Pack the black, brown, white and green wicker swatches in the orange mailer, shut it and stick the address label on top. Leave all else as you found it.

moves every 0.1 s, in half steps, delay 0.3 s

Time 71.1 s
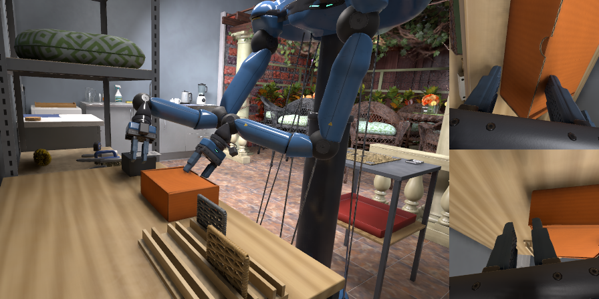C511 R433561480509581442586523545024e500526544 L479572480446576464437435458062e584538472

R500494539501504516540 L509468492506502501462
R499486578502508530500 L516438480511506502500
R502482589503510534500 L521438453516510501500
R504480589503510534500 L520454425523514502500
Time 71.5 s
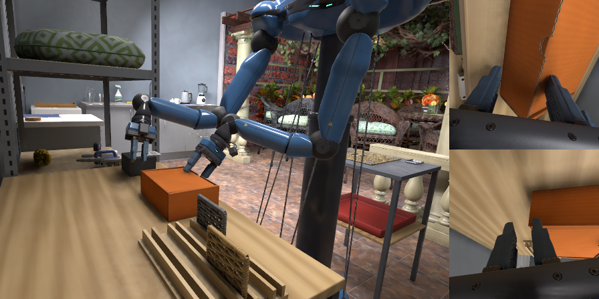C511 R433561480510581442586522545024e500526544 L479572480446576464437435458062e584538472

R502482589503508534500 L518470407525514503500
R499484588503508534500 L515478401525514501500
R499484588503510534500 L513478402525514501500
R500482590503510534500 L513476404525512501500
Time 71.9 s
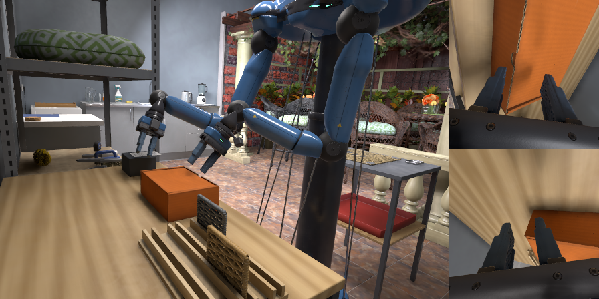C511 R433558499485581444581542540038e514534552 L482560470443579479434440455042e590538468

R500480590503508534500 L515476403525512501500
R502478589503508534500 L516478405525514501500
R502478589501510535500 L514482416523512502500
R501484587502510532500 L511484433518508500500
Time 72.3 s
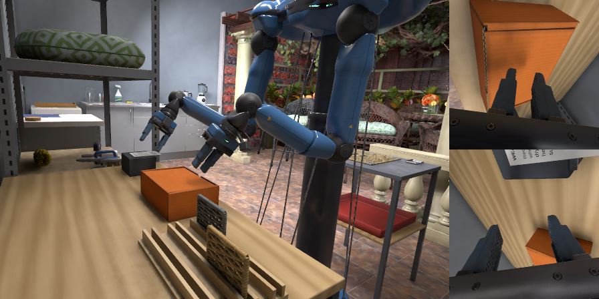C511 R432554519461575447570562536064e530538559 L486555448441581501429449451024e592538466

R506508580502508528500 L507490462510504500500
R509534567501508524500 L502496489502502500500
R511552543501506514500
R512558520
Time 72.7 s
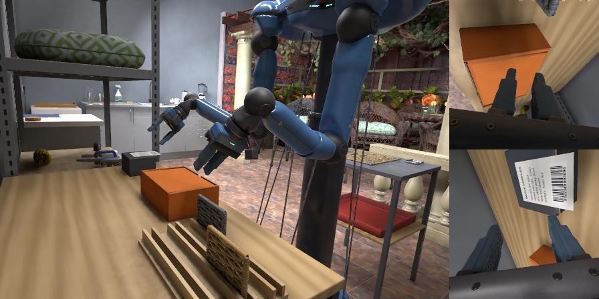C511 R433549539439563451554577532064e544538560 L489551430441578520425457449024e584537459

R507538505
hold
hold
hold
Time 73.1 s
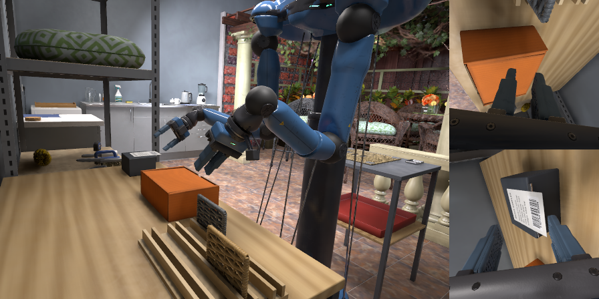C511 R435559549431555454546583531064e553538558 L489551428441578521425457450024e583537458

R490508492
R479518486
R476520482
R476518482
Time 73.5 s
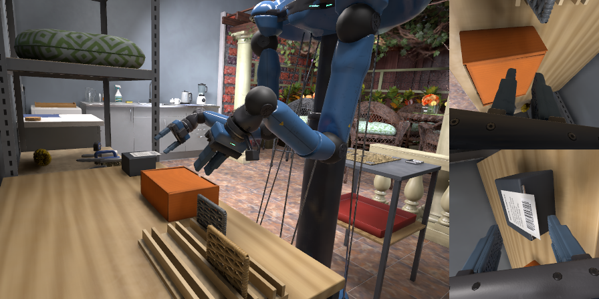C511 R435561549431556454546583531064e553538558 L489551428441578521425457450024e583537458

R485510489
hold
hold
hold
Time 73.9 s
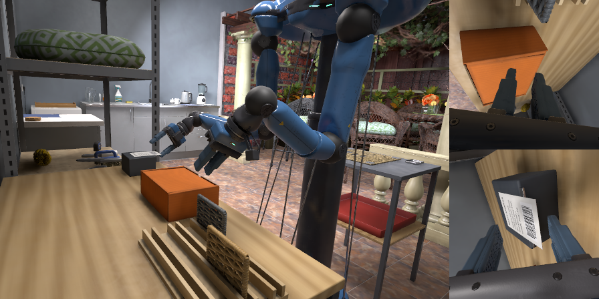C511 R430565545431556454546583531064e550538559 L489551428441578521425457450024e583537458

hold
R500500500500500500460
R500500500500500500460
R500500500500500500460
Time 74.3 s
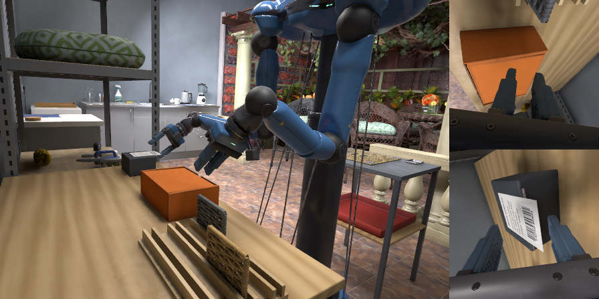C511 R430565545431556454546583531064e549538559 L489551428441578521425457450024e583537458

R500500500500500500460
R500500500500500500460
R500500500500500500470
hold
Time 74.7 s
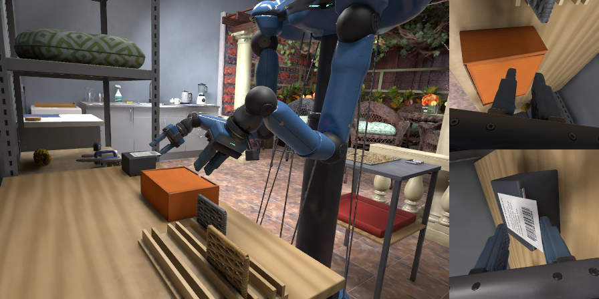C511 R430565545431556454547583531030e549538559 L489551428441578521425457450024e583537458

hold
hold
hold
R505488503
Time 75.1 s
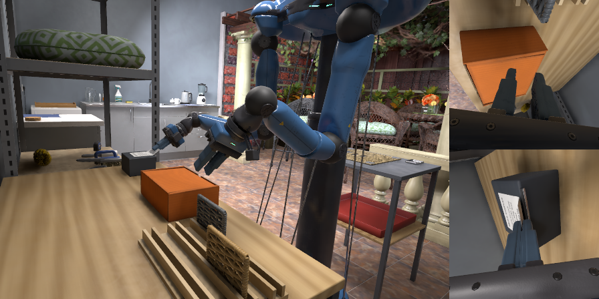C511 R430565544431556454546583531000e549538559 L489551428441578521425457450024e583537458

R509466506
R514446509
R516434509
R519426502
R524416489
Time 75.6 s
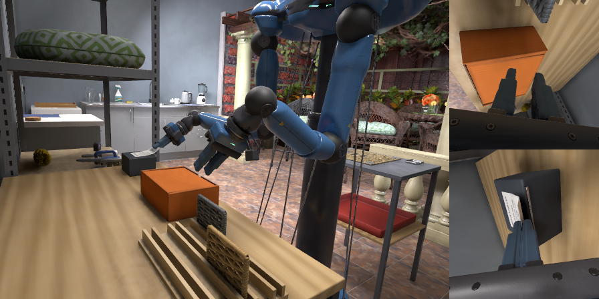C511 R431562545431556454547583531000e550538559 L489551428442578521425458450024e583537458

R531432461
R536466427
R540490404
R541500398
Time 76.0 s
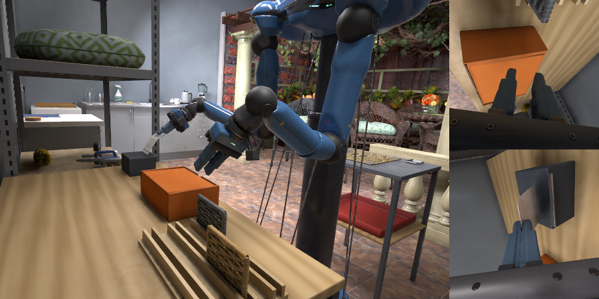C511 R435545545431556454547583531000e550538559 L489551428441578521425457450024e583537458

R541502398
R539502400
R539502400
R539502400
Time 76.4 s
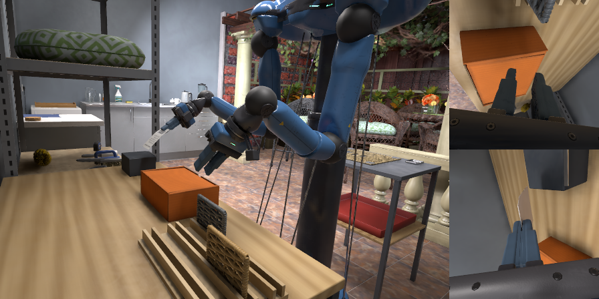C511 R444541526431556455547583531000e558537562 L489551428441578521425457450024e583537458

R539502398
R539502398
R539502398500500500500
R539504398
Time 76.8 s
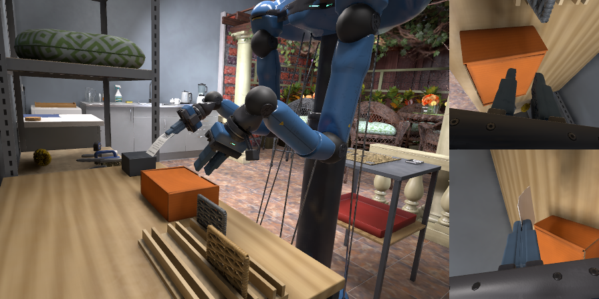C511 R453542504431556455547583531000e557537569 L489551428441578521425457450024e583537458

R541502400
R541502400
R536502407
R531502420
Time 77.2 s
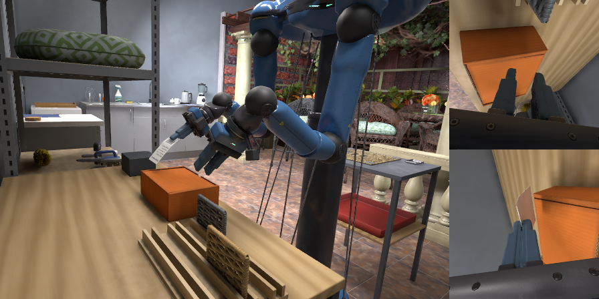C511 R461542482430556455546583531000e548538567 L489551428441578521425457450024e583537458

R520500449
R510500478
hold
hold
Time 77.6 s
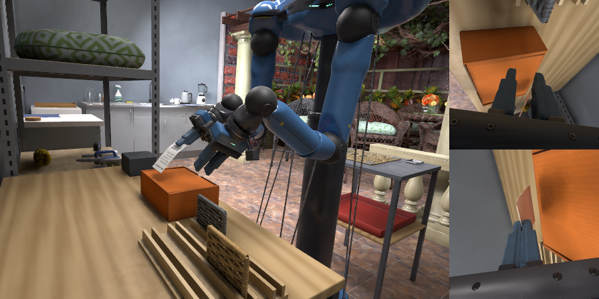C511 R469543461430556455546583531000e541538556 L489551428441578521425457450024e583537458

hold
hold
R503524504 L483506518512494498500
R507546505 L465512538523490493500
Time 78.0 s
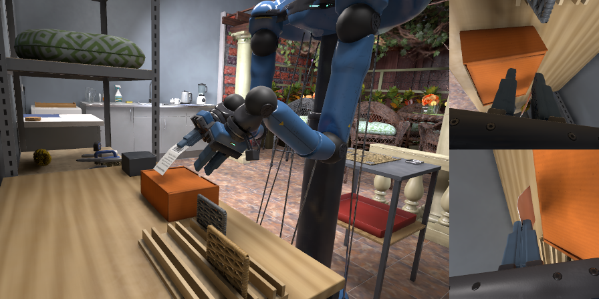C511 R470543459431556455546583531000e540538554 L489551428441578521425457450024e583537458

R512550508 L453514550527488493500
R515542511 L448514555531486492500
R517538513 L448514557533484491500
R518536511 L448514555531486492500
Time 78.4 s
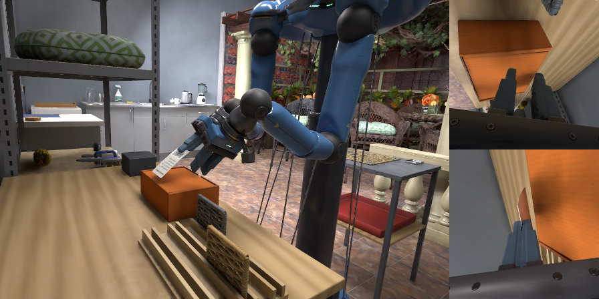C511 R472549459431556455546583531000e541538558 L484552434443577527426466441024e580536457

R516534511 L450516555531488492500
R514532507 L453518550527490493500
R509530506 L460524545519496494500
R505524503 L469528537511502494500
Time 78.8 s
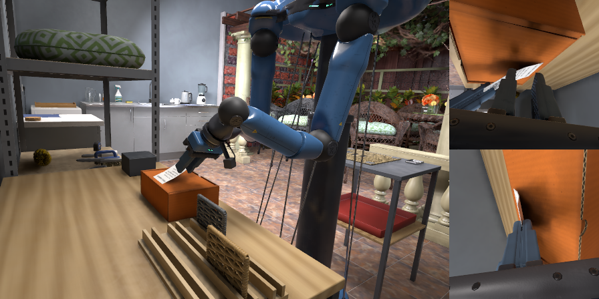C511 R475557462431556455546583531000e543538562 L474556445444574538431484429024e575535456

R502512502 L480528524505504495500
R502504502 L490524512
L497514505500502500500
hold
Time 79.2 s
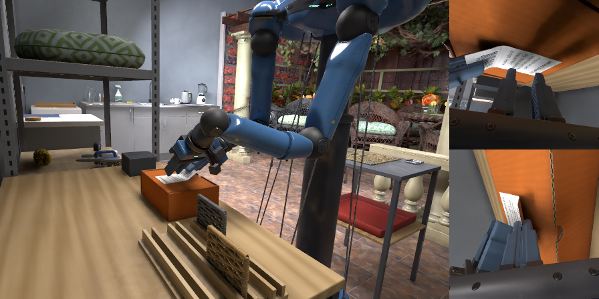C511 R477564463431556455546583531000e544538565 L464562455447571547433500426024e568533456

hold
R500498500500500500500
R500500500500500500516
hold
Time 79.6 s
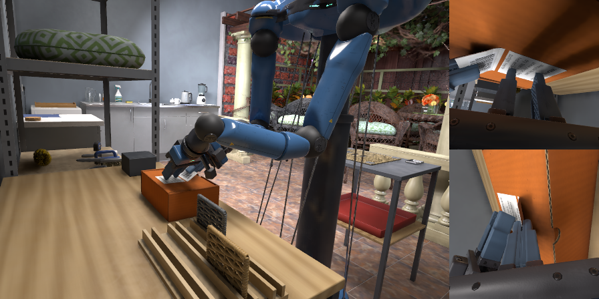C511 R477564463430556455546583531000e544538565 L463564456448571548432500426024e568533456

hold
hold
R500498502
hold
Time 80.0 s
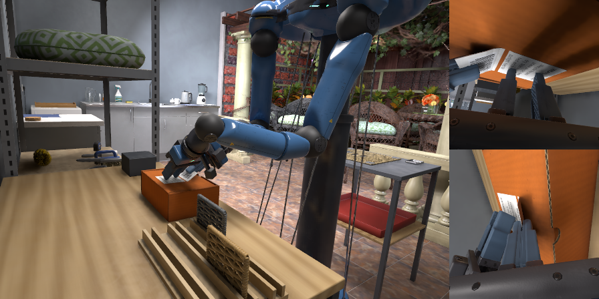C511 R477564463430556455546583531000e544538565 L463564456448571548432500426024e568533456

R505500503
R512492510
R519482515
R516476511 L500504500496500503500
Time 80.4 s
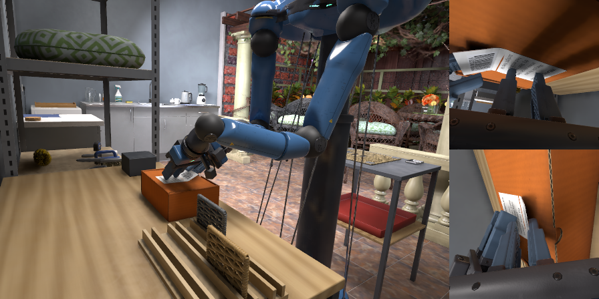C511 R477564463430555454546583530015e544538565 L463564456448571548432500426024e568533456

R507476503 L500504502495500507500
R486494491 L500502502495500507500
R470512482 L502502500495500507500
R475522485
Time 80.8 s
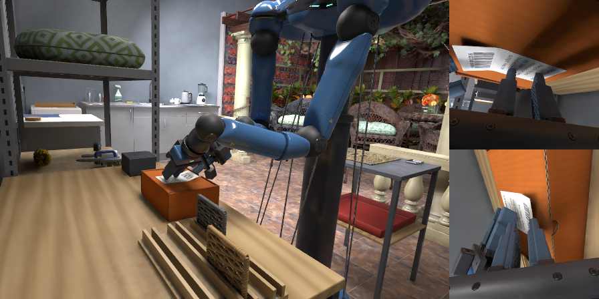C511 R480560465430556455546583531016e545538567 L463564456447570547432499426024e568533456

R490526492 L500504500498500502500
R498516498 L500504500
L502502500
R503490504 L505490495500500498500
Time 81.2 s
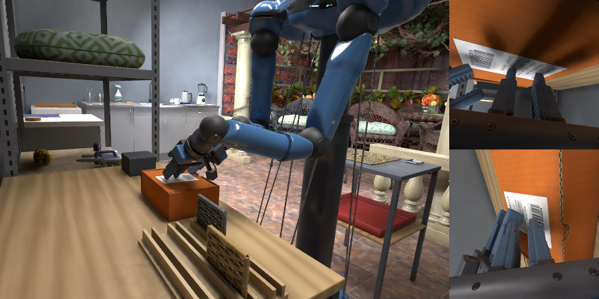C511 R476562463430556455546583531016e544538564 L463564456444569546433493426024e571534457

R507476505 L506476491501498496500
R509468504 L506466489503496495500
R507472505 L506470491503498495500
R505484503 L505482495
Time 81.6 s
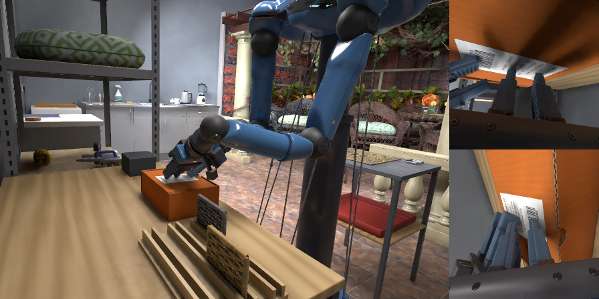C511 R476562463430556455546583531016e544538564 L464563456444569545433494426024e571534457

hold
hold
hold
hold
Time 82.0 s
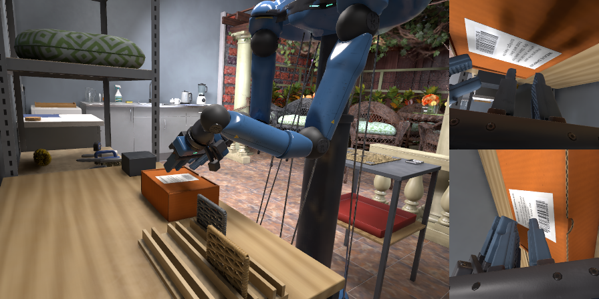C511 R477557463431556455546583531016e544538564 L465557454445570546434497425024e570534456

R501474524502500498540 L522490475500492500540
R498452549505500493540 L542478447500484500540
R488450572506500491540 L555472430500480500540
R478458584506500491540 L562470424500478500540
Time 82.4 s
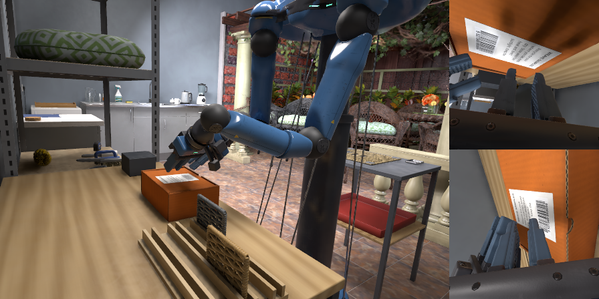C511 R477557464431556455547583531016e544538566 L465557454445570546434497425024e571534456

R470470594504500491540 L565468420500478500540
R464478593505502493540 L562470420502478500540
R467482580505502495537 L554474432502480500540
R474486564505500495500 L542480445500484500540
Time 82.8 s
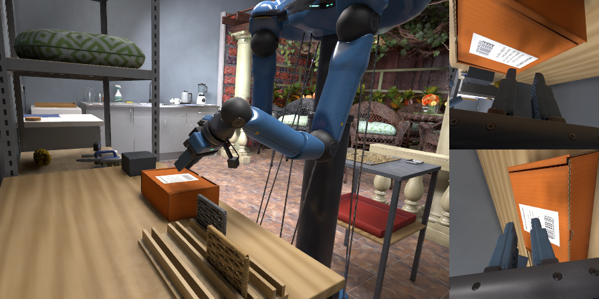C511 R474547480435563457552578535036e550537572 L478551438438570536447497415024e580536456

R487492535 L524490469
R496498511 L508496490500498500500
hold
hold
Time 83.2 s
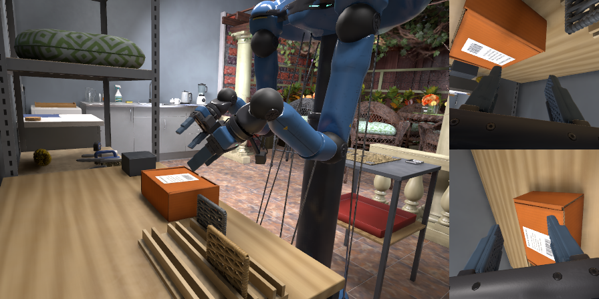C511 R468543496438566459555575537069e554537573 L488546425434569529458497409068e583537456

hold
hold
hold
hold
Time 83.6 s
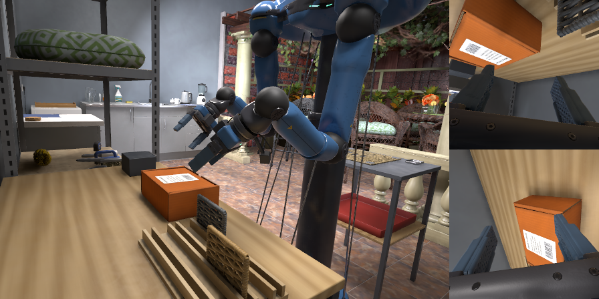C511 R467543497438567459556574537080e555537573 L489546424434569528459497409080e583537456

hold
hold
hold
hold
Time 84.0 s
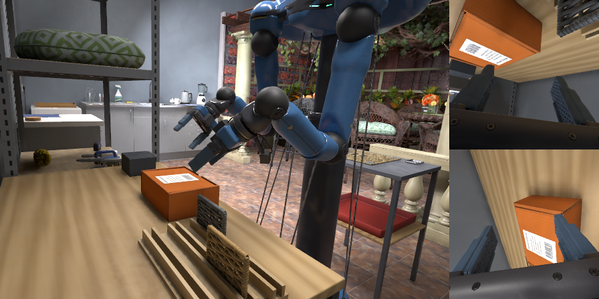C511 R467543497438567459556574537080e555537573 L489546424434569528459497409080e583537456

hold
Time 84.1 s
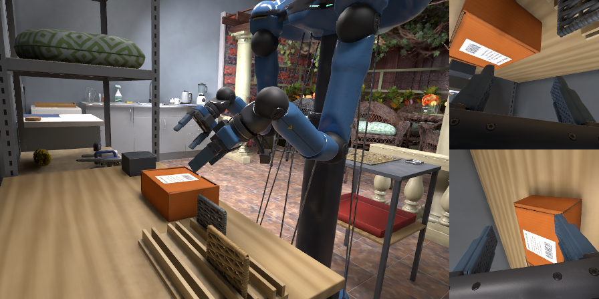C511 R467543497438567459556574537080e555537573 L489546424434569528459497409080e583537456

hold
hold
hold
hold
L500500500
done
